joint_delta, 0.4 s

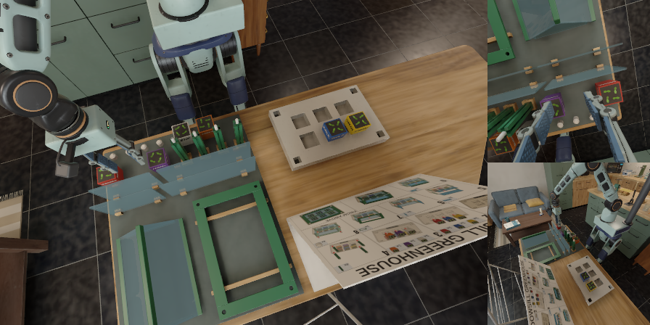R joints 12 35 -26 103 20 47 -48, 444 -262 151, 0 1 -100, 0 -100 -1, 59. Torso joints 415. Base. Camera 749 -22 673, -37 7 -93, 30 95 -4

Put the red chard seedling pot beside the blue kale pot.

R611549513441508508409500 B500500500
